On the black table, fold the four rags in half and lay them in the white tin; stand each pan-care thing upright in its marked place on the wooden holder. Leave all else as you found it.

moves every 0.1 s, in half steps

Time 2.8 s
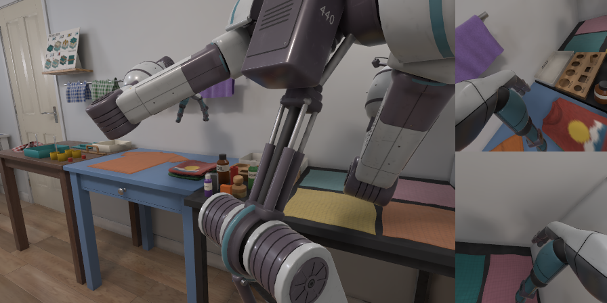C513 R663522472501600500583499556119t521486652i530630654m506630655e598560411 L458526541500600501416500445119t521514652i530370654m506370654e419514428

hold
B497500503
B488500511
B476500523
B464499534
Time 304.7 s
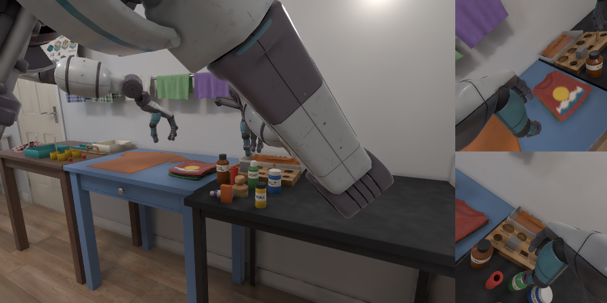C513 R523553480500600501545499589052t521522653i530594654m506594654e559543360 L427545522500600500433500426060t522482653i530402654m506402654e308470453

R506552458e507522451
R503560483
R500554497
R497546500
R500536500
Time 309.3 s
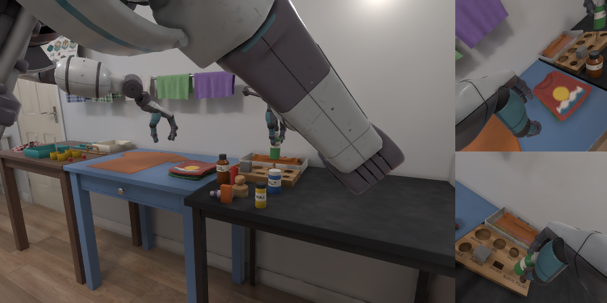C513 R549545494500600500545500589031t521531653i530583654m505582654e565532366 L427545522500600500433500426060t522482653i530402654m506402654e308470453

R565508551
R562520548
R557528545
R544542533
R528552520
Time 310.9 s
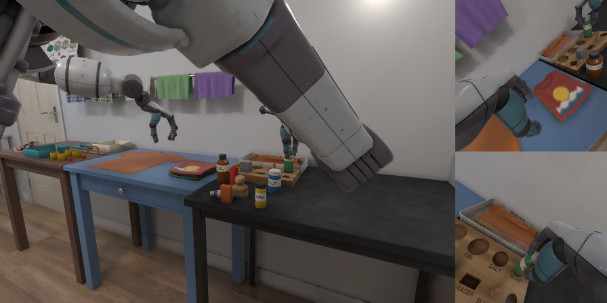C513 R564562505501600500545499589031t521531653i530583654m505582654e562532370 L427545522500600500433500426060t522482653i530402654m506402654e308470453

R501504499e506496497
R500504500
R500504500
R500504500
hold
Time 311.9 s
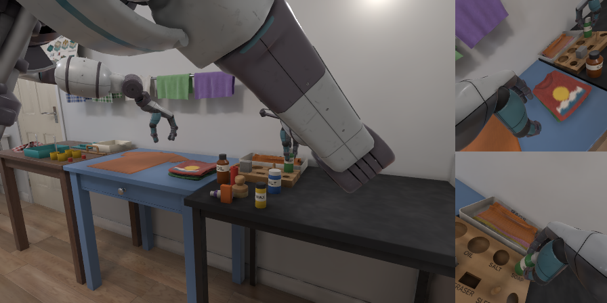C513 R564565505501600500545499589031t521531653i530583654m505582654e562533369 L427545522500600500433500426060t522482653i530402654m506402654e308470453

R500508500
R500508500
R500508500
R500506500
R500506500
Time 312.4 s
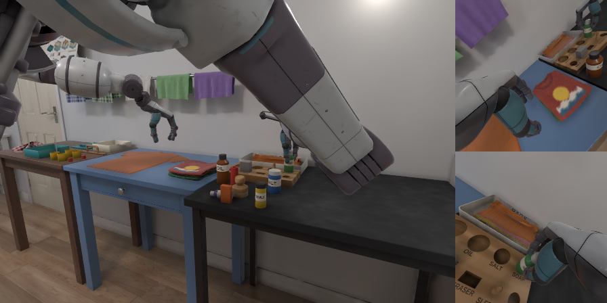C513 R564567505501600500545499589031t521531653i530583654m505582654e562533369 L427545522500600500433500426060t522482653i530402654m506402654e308470453

R500504500
R500504500
R500504500
R500506500
R500500500t501521494m501493497
hold
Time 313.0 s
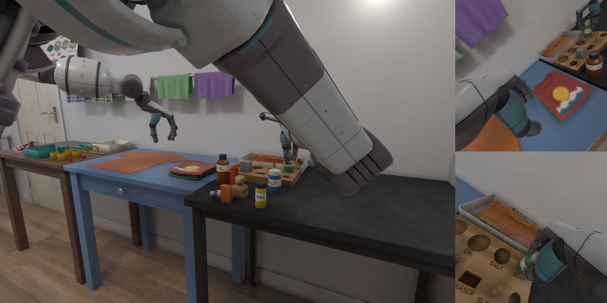C513 R564568505501600500545499589031t521531653i530583654m506582654e562534369 L427545522500600500433500426060t522482653i530402654m506402654e308470453

hold
hold
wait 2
Rt500512497i500492498m500495498
Rt500502500i500499500m500499500
Rt500499500i500501500m500501500
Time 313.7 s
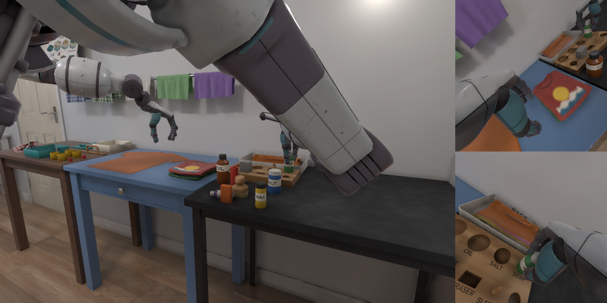C513 R564567505501600500545499589034t521529653i530584655m506583654e562534369 L427545522500600500433500426060t522482653i530402654m506402654e308470453

hold
Ri500501500m500501500
Rt500499500i500501500m500501500
Rt500496500i500504500m500504500
Rt500492500i499509500m500510500
Rt500494500
Rt500497500i500504500
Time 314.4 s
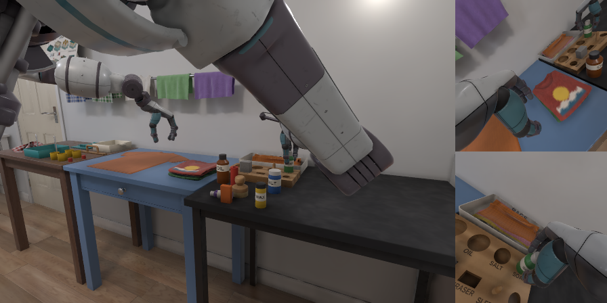C513 R564568505501600500545499589049t521523653i530593655m506592654e562534369 L427545522500600500433500426060t522482653i530402654m506402654e308470453

Rm500501500
hold
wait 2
R500492500
R500482500
R500470500
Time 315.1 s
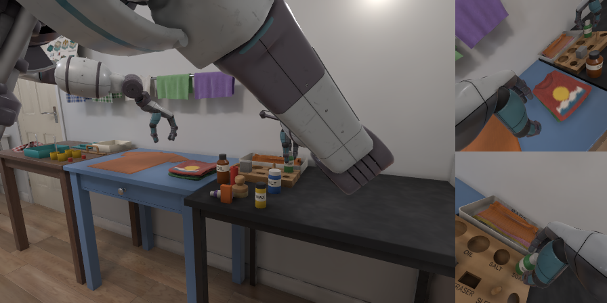C513 R564566505501600501545499589051t521522653i530593655m506593654e562533369 L427545522500600500433500426060t522482653i530402654m506402654e308470453

R500464500
R500454497
R494448494
R479452479499502501500
R462460462
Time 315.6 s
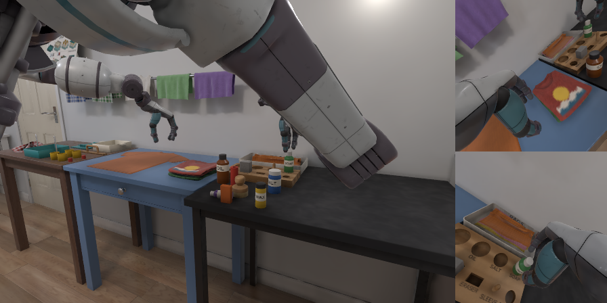C513 R561553502500600500546500589051t521522653i530593655m506593654e564530370 L427545522500600500433500426060t522482653i530402654m506402654e308470453

R449472452500504500500e508510475
R445482448500504500500t501501500i500499500
R442492448499504501500
R441498446497504500500
R439502448497504500500t500501500m500499500
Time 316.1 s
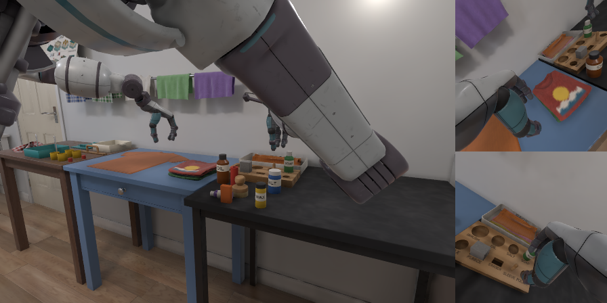C513 R548549490500600501549499587050t521523653i530593655m506593654e564535363 L427545522500600500433500426060t522482653i530402654m506402654e308470453

R441504449497504500500
R441508449499504501500
R439508451499506501500e490520482
R438510449e490520484
R439508451499504499500e487520487
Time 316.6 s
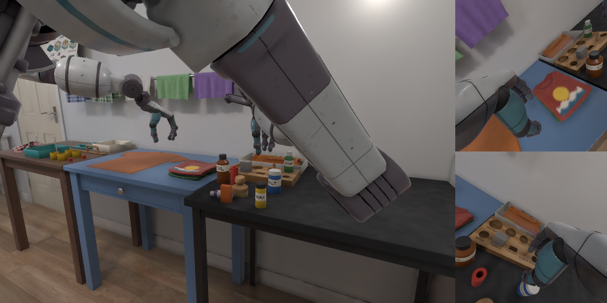C513 R531551475500600501553499585049t521523653i530593655m506592654e562541357 L427545522500600500433500426060t522482653i530402654m506402654e308470453

R438514449497504500500e483524486
R441512452499504501500
R442520451499504501500
R443528452499504499500
R448536456499504499500
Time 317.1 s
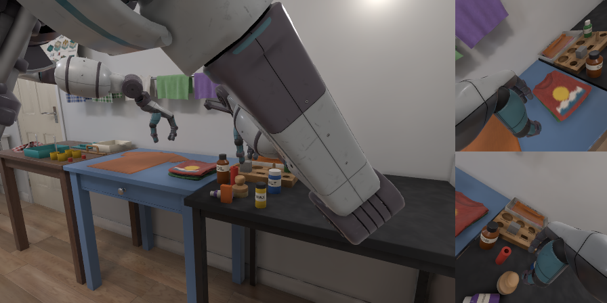C513 R517555464500600501556499583049t521523653i530593655m506592654e557549352 L427545522500600500433500426060t522482653i530402654m506402654e308470453

R453544462
R469552475499502501500e489520475
R486554489
R497550497
R499542499
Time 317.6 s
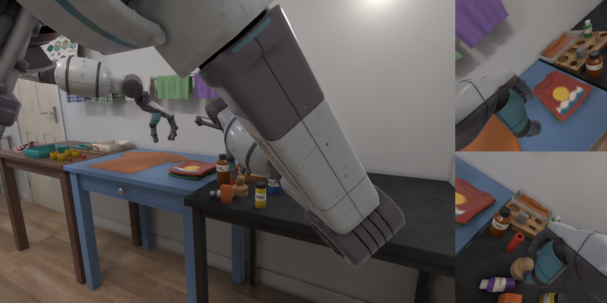C513 R510569458500600500557500582049t521523653i530593655m506592654e553554345 L427545522500600500433500426060t522482653i530402654m506402654e308470453

R500532500
R500522500
R500512500
hold
hold
hold
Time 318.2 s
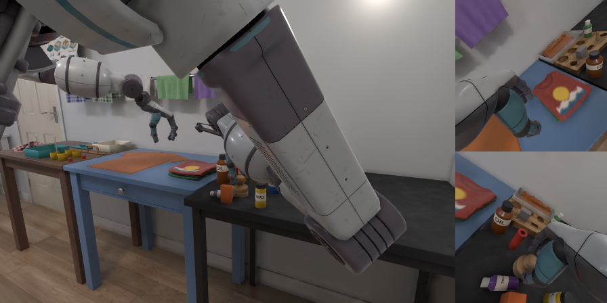C513 R510573458500600500557500582049t521523653i530593655m506592654e552556343 L427545522500600500433500426060t522482653i530402654m506402654e308470453

R500504500
R499506501t500501500i500498500m500499500
Rt500505500i500495500m500495500
Ri500495500
R500500500t500504500i500495500m500495500
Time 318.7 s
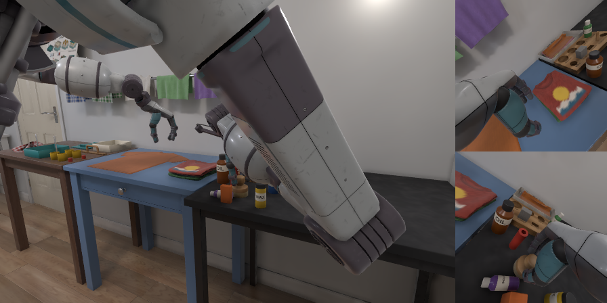C513 R510574458500600500557500582040t522528653i530588655m506588654e552556343 L427545522500600500433500426060t522482653i530402654m506402654e308470453

Rt500504500i500495500m500495500
Rt500504500i500495500m500495500
Rt500504500i500495500m500495500
Rt500504500i500495500m500495500
Rt500499500i500499500m500495500
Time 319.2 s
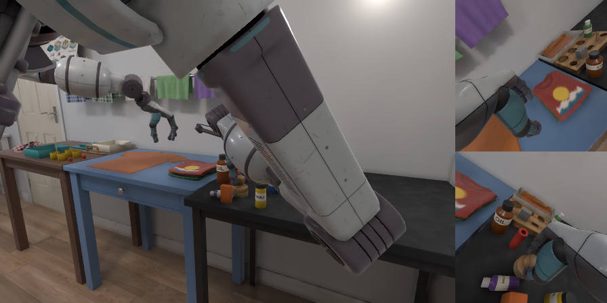C513 R510574458500600500557500582030t522531654i530582655m506580655e552556343 L427545522500600500433500426060t522482653i530402654m506402654e308470453

Rt500501500i500498500m500500499
Rt500509498i500494498m500499499
Rt501517496i500490497m500497498
hold
Ri499490498m500495499
Rt502515497
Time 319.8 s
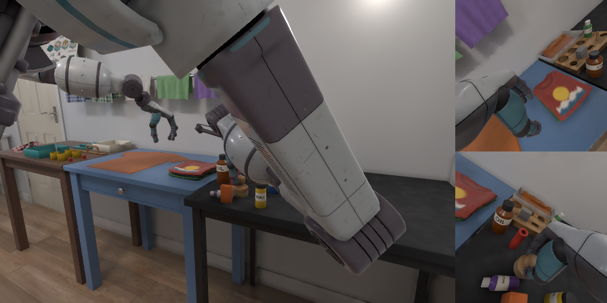C513 R510574458500600500557500582027t521533653i531580655m506580654e552556343 L427545522500600500433500426060t522482653i530402654m506402654e308470453

Ri499489497
Rt502516496
hold
Rt502517496
Ri500489496m501495498
R500492500t502518495i500488496
R500482500
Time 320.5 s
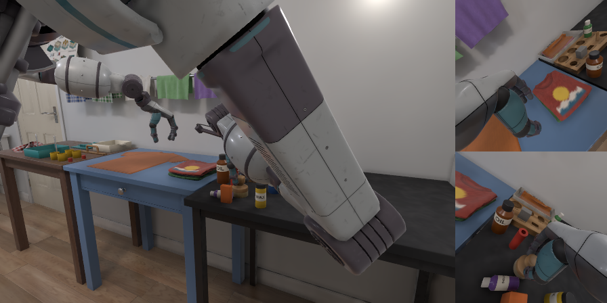C513 R510573458500600500557500582027t521533653i530580654m506580654e552556343 L427545522500600500433500426060t522482653i530402654m506402654e308470453

R500468500t502519495
R501460499m500494498e508488520
R500448500t503520495i499487496e510484524
R501440501t503521494e508482531
R504430513500498500500e507476541
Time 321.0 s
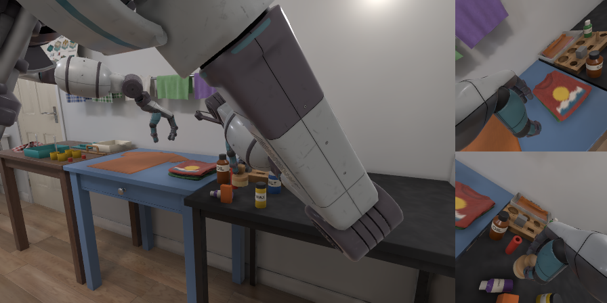C513 R510561458500600501557500582026t521533653i530580654m506580654e554553348 L427545522500600500433500426060t522482653i530402654m506402654e308470453

R508428525499496499500e508472551
R514436545497492500500e507466555
R516454561497490500500e504468555
R517470574500492500500e501470555
R513484581500492500500
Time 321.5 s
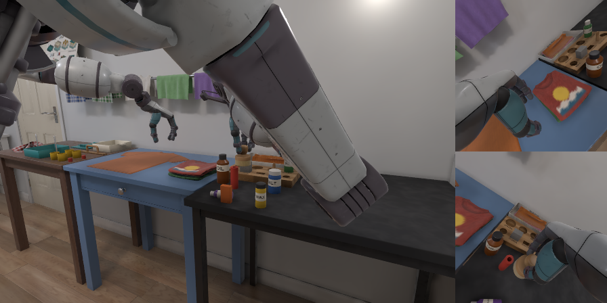C513 R513547471500600499552500586026t521533653i530580654m506580654e555545362 L427545522500600500433500426060t522482653i530402654m506402654e308470453

R508488585501492501500
R506490585503492500500
R504496583503492500500
R501500583501490499500
R500502585501490499500e484472549
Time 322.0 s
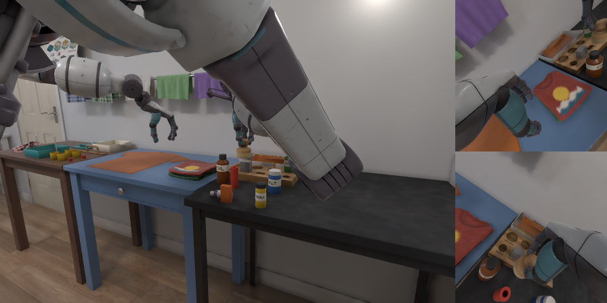C513 R515546491500600499546501589026t521533653i530580654m506580654e551538377 L427545522500600500433500426060t522482653i530402654m506402654e308470453

R496504586503490500500e482472549
R494506585503492500500e476474547
R493508583503492500500e472476548
R494510585e469474548
R497516582503502500500e463478548
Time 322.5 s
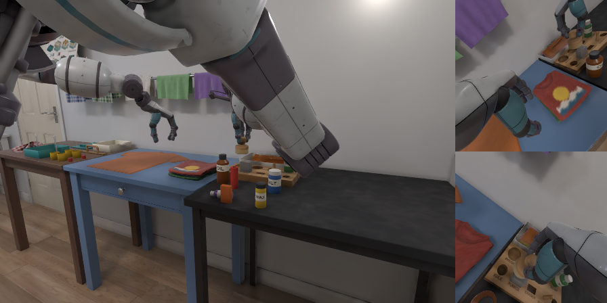C513 R514548515500600498538501592026t521533653i530580654m506580654e544530391 L427545522500600500433500426060t522482653i530402654m506402654e308470453

R501522581503510500500e459480547
R501536572503514500500e456486541
R501548552504510499500e466498523
R500554528e479510504
R501556510e490518493
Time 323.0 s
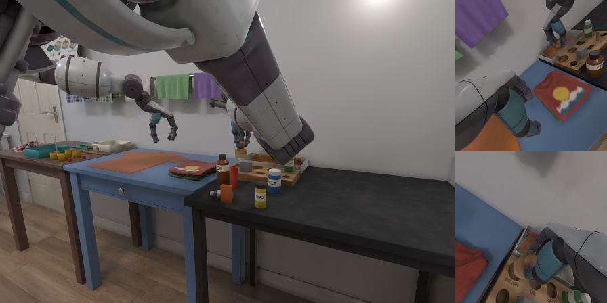C513 R514557531500600499545501589026t522533653i530580654m506580654e535527400 L427545522500600500433500426060t522482653i530402654m506402654e308470453

R501546501
R501536499
R500524500
R500514500
hold
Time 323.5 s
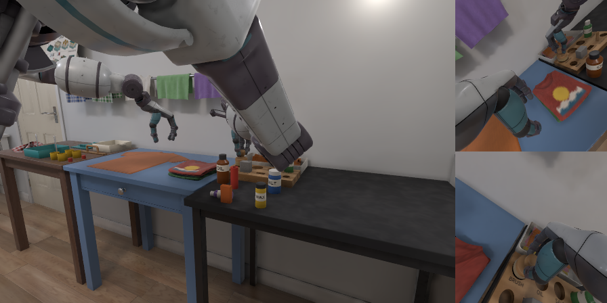C513 R514566531501600500545500589026t522533653i530580654m506580654e534530398 L427545522500600500433500426060t522482653i530402654m506402654e308470453

hold
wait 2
R499502499
hold
R500504500
R500504500
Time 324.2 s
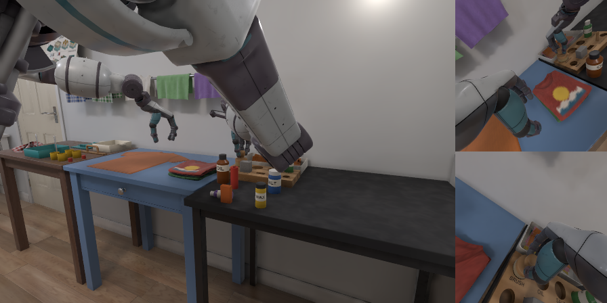C513 R514566531501600500545500589026t522533653i530580654m506580654e534530398 L427545522500600500433500426060t522482653i530402654m506402654e308470453

R500504500
R500504500
R500504500
R500506500
R500506500
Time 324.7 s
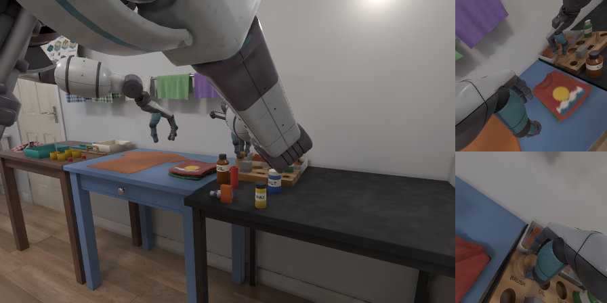C513 R514568531500600500545500589026t522533653i530580654m506580654e533531398 L427545522500600500433500426060t522482653i530402654m506402654e308470453

R500508500
R500510500
R500510500
R500508500
R500506500
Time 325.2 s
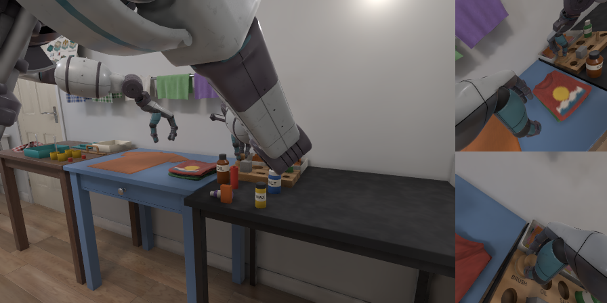C513 R514570531500600500545500589026t522533653i530580654m506580654e533532397 L427545522500600500433500426060t522482653i530402654m506402654e308470453

R500506500
R500506500
R500504500
R500504500t504521494i499486496m500493497
R500504500
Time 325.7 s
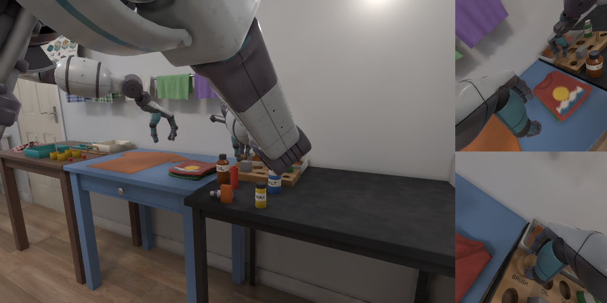C513 R514571531501600500545500589026t522533653i530580654m506580654e533532397 L427545522500600500433500426060t522482653i530402654m506402654e308470453

R500506500
R500506500
R500500500
hold
hold
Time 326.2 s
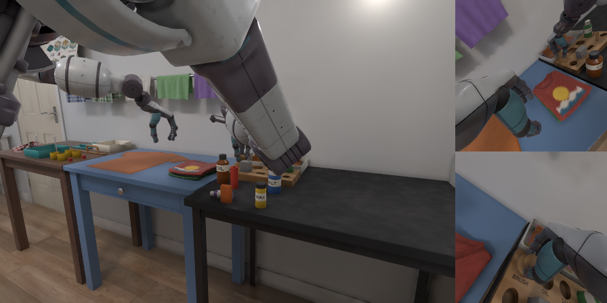C513 R514571531501600500545500589026t523533653i530580655m505579654e532532397 L427545522500600500433500426060t522482653i530402654m506402654e308470453

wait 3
Rt501516496i499489497m501496499
Rt500505499i500496499m500498500
Rt500499500i500501500m500501500
hold
Ri500501500
Rt500499500i500501500m500501500
Rt500497500i500503500m500503500
Rt500493500i500508500m500509500
Rt499492500i500509500m500510500
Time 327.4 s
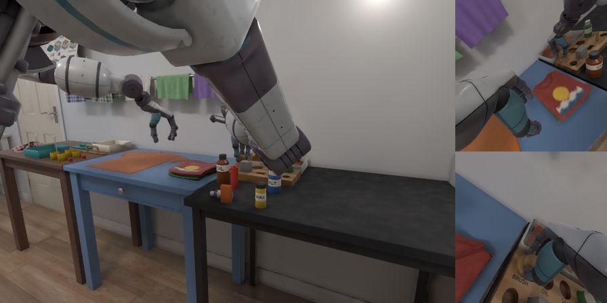C513 R514572531501600500545500589037t522528653i530586655m505584654e532532397 L427545522500600500433500426060t522482653i530402654m506402654e308470453

Rt499496500i500506500m500507500
Ri500502500
hold
hold
Rt500501500
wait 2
R500492500
R500482500
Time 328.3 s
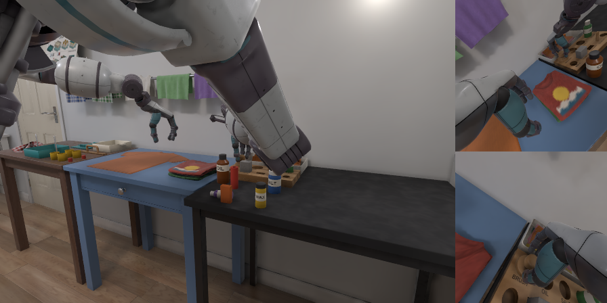C513 R514570531501600500545500589046t522525653i530592655m505591654e533532397 L427545522500600500433500426060t522482653i530402654m506402654e308470453

R500470500
R500464497499502501500
R500454494
R500448489
R500450466500498500500
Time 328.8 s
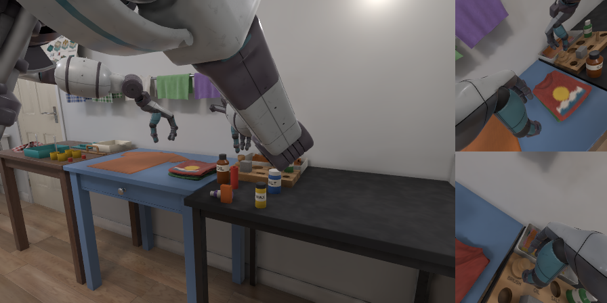C513 R514559529500600500546500589046t522525653i530592655m505591654e534530398 L427545522500600500433500426060t522482653i530402654m506402654e308470453

R500458443
R499470428499498501500e540518458
R497476424499498501500t500501500i500498500m501499501
R496484422t500502500m501500501
R494490421497498500500t500507499i500495499m500499500
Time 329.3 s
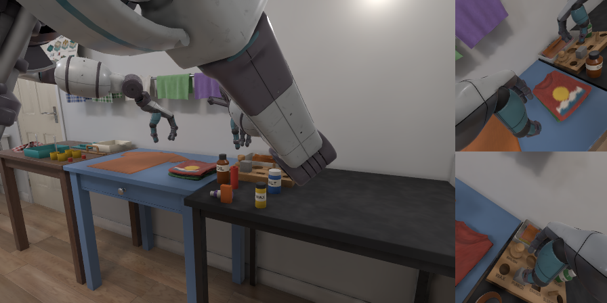C513 R513552510500600501544499590044t522526653i530590655m506591655e543535387 L427545522500600500433500426060t522482653i530402654m506402654e308470453

R493490422t499502500i500497500m500497500
R493492422497498500500t499504500i500495500m500494500
R492494421i500496500e528518452
R490498419t500503500m500495500
R489502421499498501500t501504499i500497499m500498499
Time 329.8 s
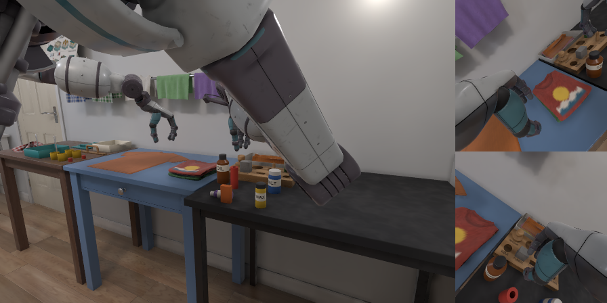C513 R511550489500600501543499590032t521531653i530584654m506584655e550541374 L427545522500600500433500426060t522482653i530402654m506402654e308470453

R486504421t501500500i500499500m500498500
R484506422497498500500t500501500m500499500
R482508422497496500500t500505499i500497499m500497499
R482512422t500499500i500501500m499500500e516516451
R482514422497498500500t500499500m500501500
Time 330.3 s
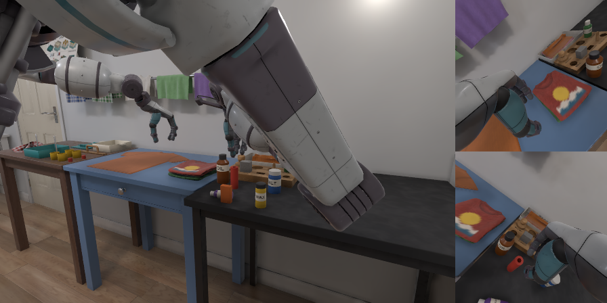C513 R506552469500600501541499591028t522534652i530582654m505582654e554547360 L427545522500600500433500426060t522482653i530402654m506402654e308470453

R482518425497498500500t500498501i500502501
R477522426
R476526428
R473530431e503518446
R476540436e503518443
